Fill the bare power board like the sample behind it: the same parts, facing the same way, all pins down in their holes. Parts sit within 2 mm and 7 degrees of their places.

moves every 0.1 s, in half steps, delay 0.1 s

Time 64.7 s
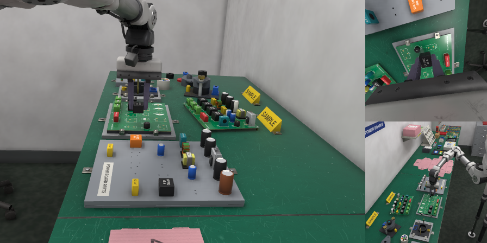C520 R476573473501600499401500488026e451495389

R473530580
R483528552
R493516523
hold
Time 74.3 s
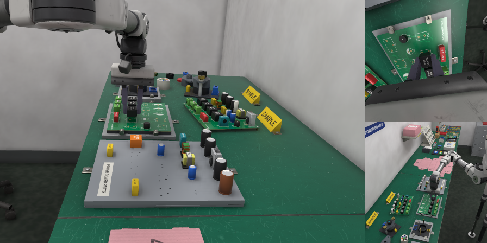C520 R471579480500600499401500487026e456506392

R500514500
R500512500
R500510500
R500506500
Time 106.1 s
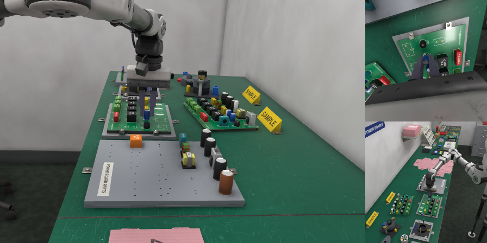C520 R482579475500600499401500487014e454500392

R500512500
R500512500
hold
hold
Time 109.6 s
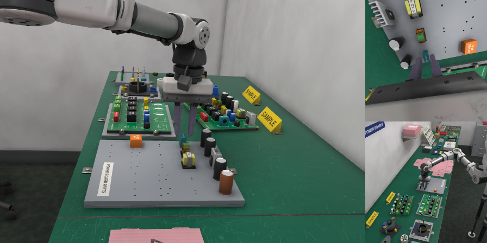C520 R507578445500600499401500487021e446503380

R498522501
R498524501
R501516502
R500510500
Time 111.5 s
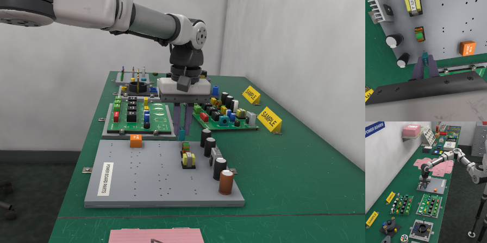C520 R505577446500600499403500477013e445502380

R429484546501406502500
R422498552501396502500
R420500553500396500500
R422500550500396500500
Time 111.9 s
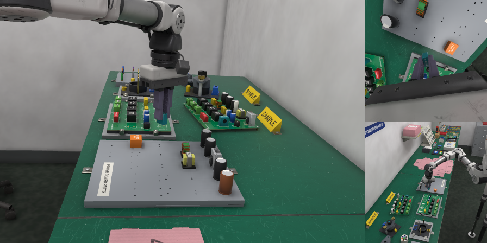C520 R491572455500600499434500425013e444502379

R425502549501402502500
R438510541501418502500
R453520530500438500500
R474524517500464500500
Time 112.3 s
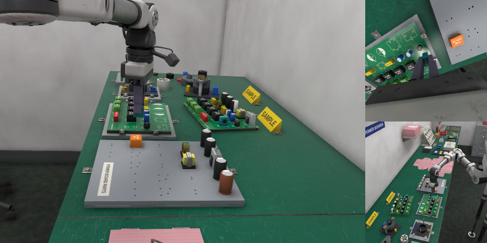C520 R476573465500600499496499400013e446503380

R488524508501484502500
R497514503
hold
hold
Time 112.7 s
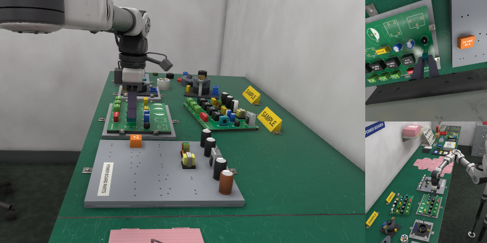C520 R473577467499600499513499401013e447506381

R499506498499500498500
R499514498
R499516498
R500512500
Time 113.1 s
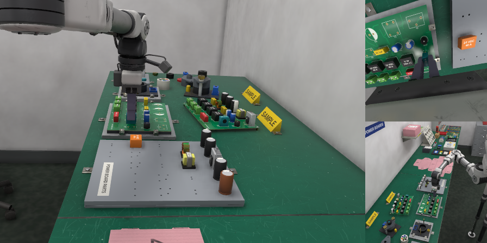C520 R473579467500600499513499401013e447506381

R501510502
R501510502
R500508500
hold
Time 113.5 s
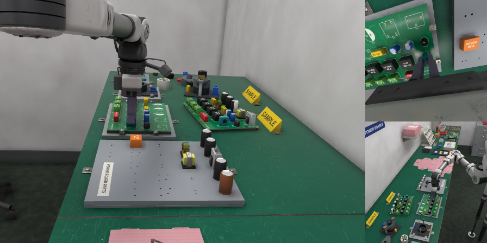C520 R473581467500600499513499401013e448507381

hold
R500502500500500500510
R500502500500500500507
hold
hold
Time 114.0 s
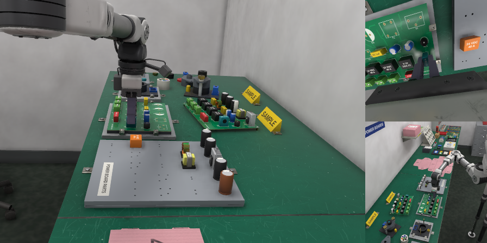C520 R473581467500600499513499401019e448508381

hold
hold
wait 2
R500484500
R502470499
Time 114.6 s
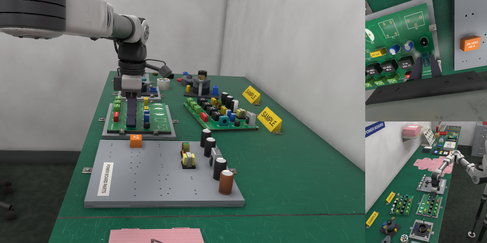C520 R473581467500600499513499401020e448508381

R501466497
R506474492500506500500
R517486476498522501500
R535496457500542500513
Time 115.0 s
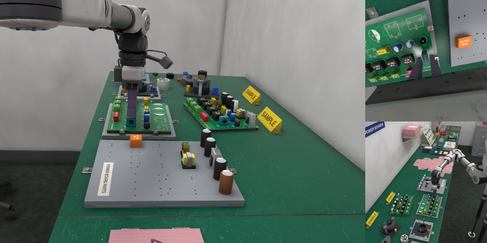C520 R474575466500600499510499400020e447505381

R554500432500564500500
R569500413500582500500
R577500400500592500500
R578502397500596500500
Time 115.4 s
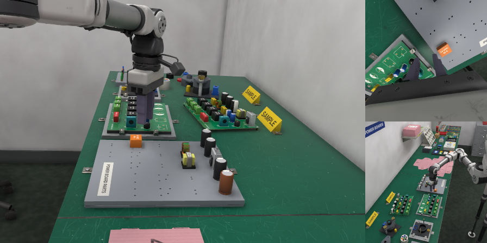C520 R485575451500600499463499407033e441504375

R580500397500596500500
R579500399500594500500
R574506405499588498500
R567512413499580498500
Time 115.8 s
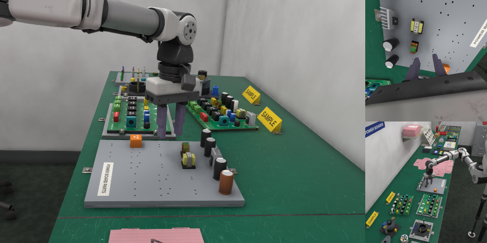C520 R501575430499600500413499451033e435503370

R549514438497560499500
R531516461498538501500
R513512483500516500500
R504504494
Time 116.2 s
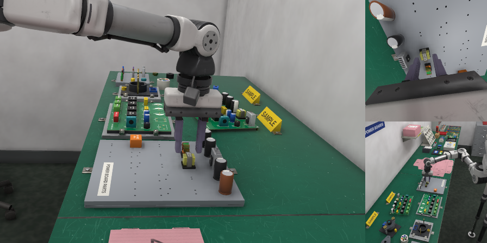C520 R510578419499600499401499487033e435505370

R500500500499500498500
hold
hold
hold
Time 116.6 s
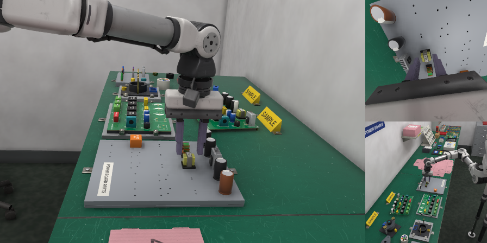C520 R510578418500600499401500487033e435505370

hold
hold
R499500503
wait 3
R502512499
R502524499
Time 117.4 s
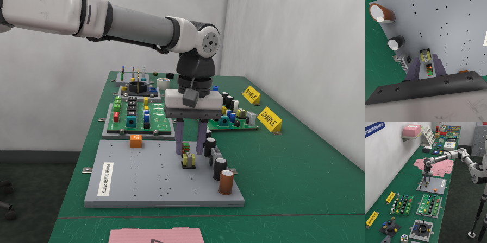C520 R510578419500600499401500487033e435505370

R500526500
R500518500
R500508500
hold
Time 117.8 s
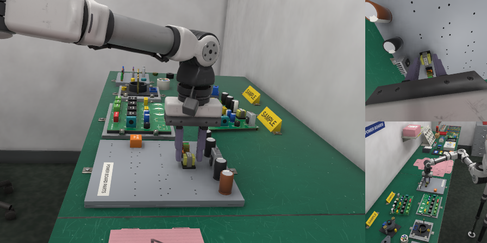C520 R510582419500600499401500487033e436507370

hold
R500500500500500500467
hold
hold
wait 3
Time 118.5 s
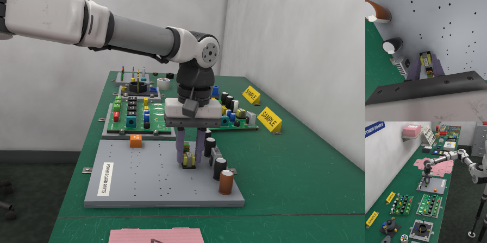C520 R510583419500600499401500487023e436507370

hold
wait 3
R500486500
R500468500
R499444504
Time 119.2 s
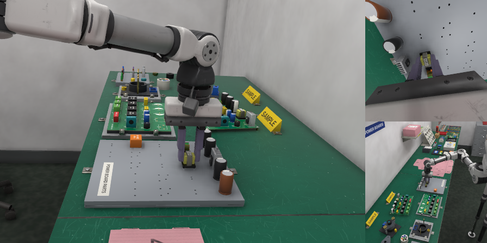C520 R510581419500600499401500487023e435507370

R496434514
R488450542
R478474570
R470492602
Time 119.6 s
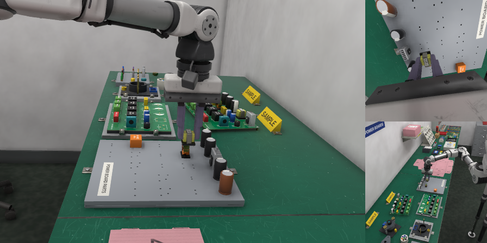C520 R509570424500600499401500487023e435501371

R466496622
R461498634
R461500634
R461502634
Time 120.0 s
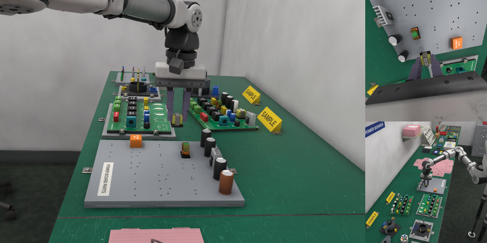C520 R501570449500600499401500487023e443498379

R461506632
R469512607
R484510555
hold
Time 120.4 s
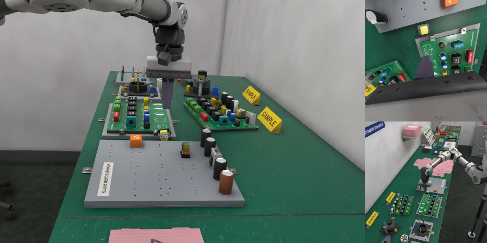C520 R495571473500600499401500487000e455498393

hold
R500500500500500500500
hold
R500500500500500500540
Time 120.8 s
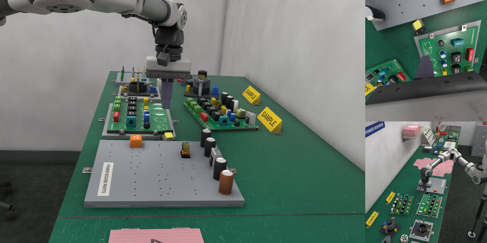C520 R495571473500600499401500487000e455498393

R500500500500500500540
R500500500500500500540
R500500500500500500540
R500500500500500500540
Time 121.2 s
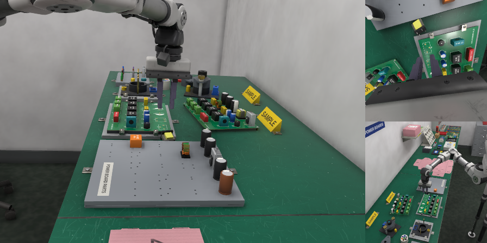C520 R495571473500600499401500487027e455498393

R500500500
hold
hold
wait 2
R503494489504494501500
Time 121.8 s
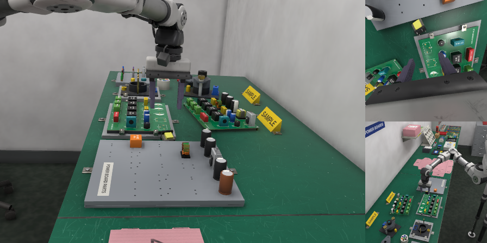C520 R495571473500600499401500487060e455498393

R506492473509488501478
R510496446518476505500
R511510429525468507500
R513530429527468506500
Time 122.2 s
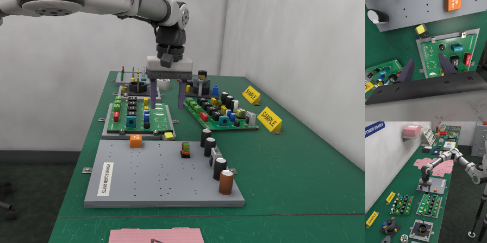C520 R496571466498600507403499476054e448503383

R509548443521474506500
R505548465512484505500
R501536483505492503500
R501518496
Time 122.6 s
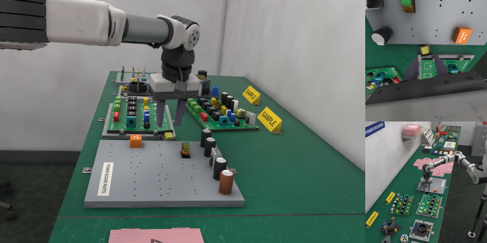C520 R498578456492598519408500461038e443512376

R500506500
hold
hold
R501506502
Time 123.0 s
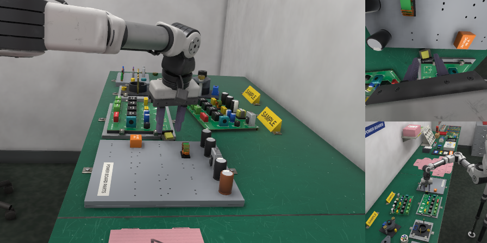C520 R498580455491598520408500460038e443514376

R499512504
R499518504
R497518505
R499516504
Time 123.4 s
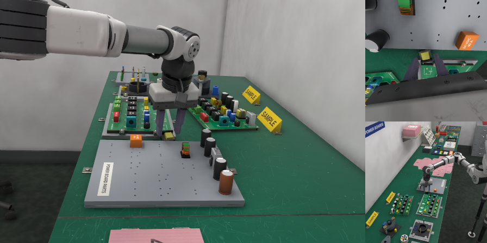C520 R497583456491598520408500460038e444515376

R499512503
hold
hold
R500500500
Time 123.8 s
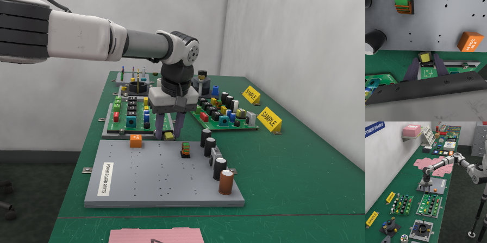C520 R497585456492598520408500460038e444516376

R500500500501502502462
hold
R500500500500500500500
hold
hold
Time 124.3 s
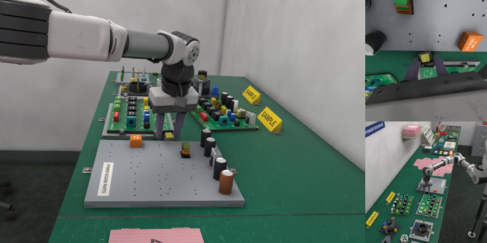C520 R497585456491598520408500460031e444516376

hold
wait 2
R500484500500502500500
R499470498500506500500
R500462494497522499500
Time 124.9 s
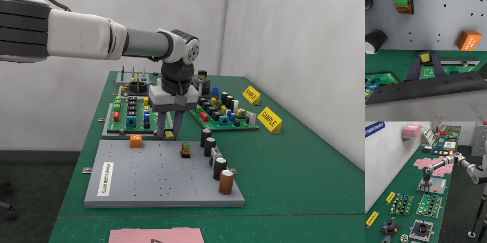C520 R497583456491598520408500461029e444515376

R503468489496540499500
R503480482491562499500
R503492476489578499500
R502500472488588502500
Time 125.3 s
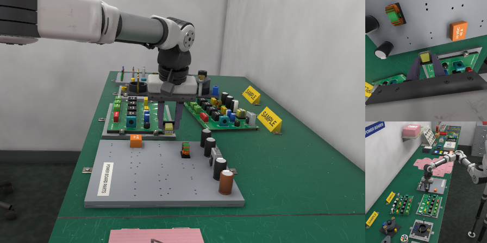C520 R498578454499599517400500493029e441509375

R502500472489592504500
R500500473487594506500
R499500471488594508500
R497500472490592509500
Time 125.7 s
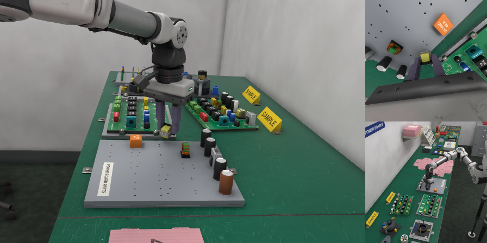C520 R498578448504600507416499555029e439501374

R497500472491592511500
R496502476493588511500
R495504478495580510500
R497506484496558508500
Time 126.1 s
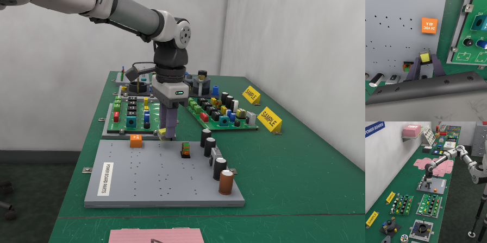C520 R497578443500600500465499594029e439496377

R499508490498538507500
hold
R499504498500506500500
hold
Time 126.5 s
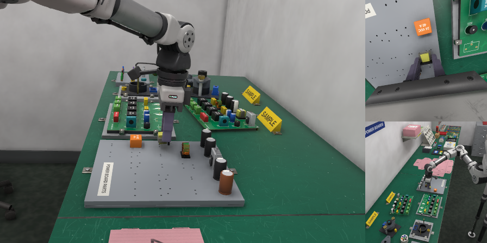C520 R497579441496600500488500599029e440495377

hold
R501502502
R501506502
R501508502
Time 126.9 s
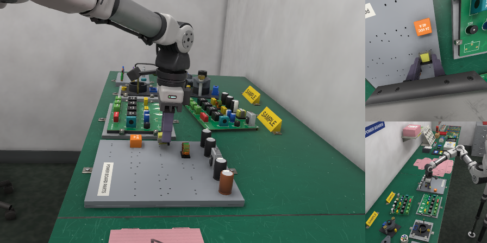C520 R497580441497600500488500599029e440495377

R500508500
R500506500
R500506500
R500506500
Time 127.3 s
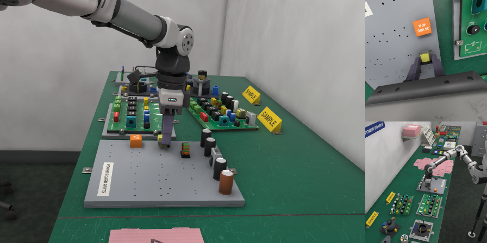C520 R497581441497600500488500599029e440496377

R499506498
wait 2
R500500500
hold
R500500500500500500510
R500500500503500501507
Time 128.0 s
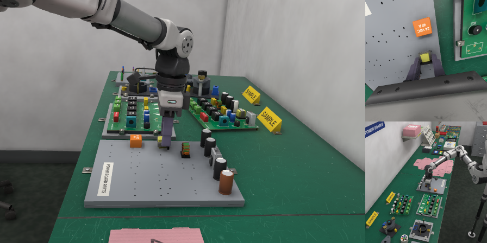C520 R497582441497600500488500599029e440496377

hold
R500500500500502500500
hold
hold
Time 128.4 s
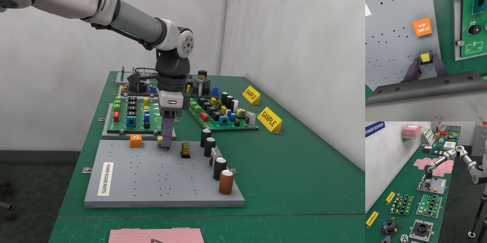C520 R497582441496600500488499599036e440496377

hold
R500486500500498500500
R500470500501492502500
R497464499499478504500
R493470498499458509500
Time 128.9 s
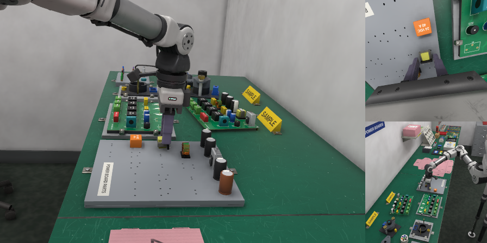C520 R497580441496600500486499599036e440495377

R488484495494434514500
R486494494491418518500
R487500494488408516500
R489500493486404515500
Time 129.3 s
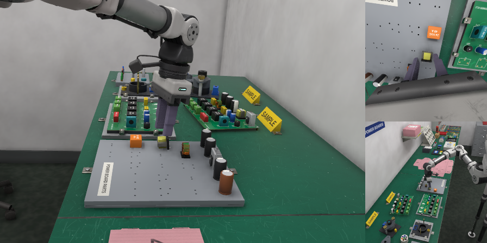C520 R495575440488599493448499585036e442495379

R489500491483402514500
R491500490480404511500
R493500490479404507500
R495498491478404503500e504486511
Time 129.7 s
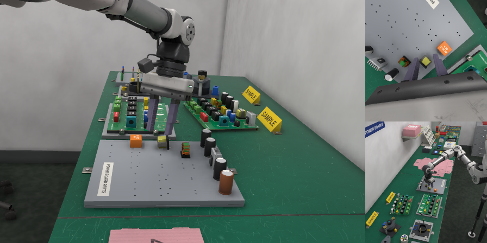C520 R492575438490596474406499534036e446494384

R498498494479402498500e498508494
R501498497479404494500
R501498497480404492500e478512471
R500496500479404488500e469510464
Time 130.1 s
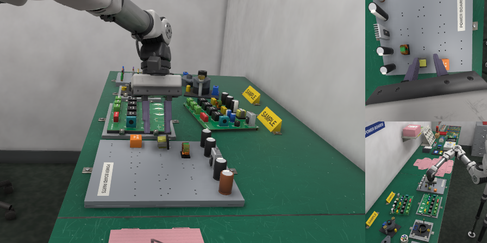C520 R492575437513591460406499467036e446493384

R501498504482404485500
R502496506486404483500e441502446
R499496509489404480500e417516426
R497496511493406479500e403516426
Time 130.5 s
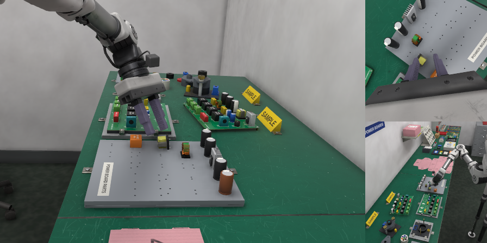C520 R492575437547583469447498415036e437493375

R497506511498418480500
R497516511499434484500
R496526508501458489500
R497526505501478496500
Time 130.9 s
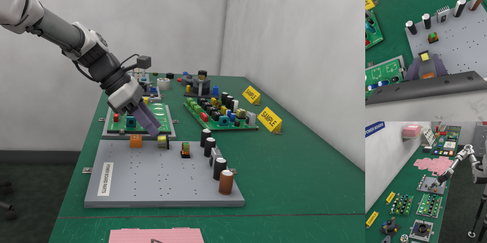C520 R492576439567575500502498400036e419497363

R501516502
hold
hold
R499500498
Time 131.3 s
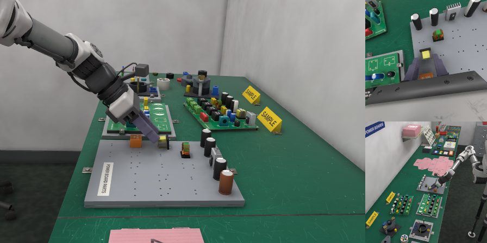C520 R492580440568573507512498401036e417499361

hold
R504504499
R511510501
R513514502499502498500
R513514502
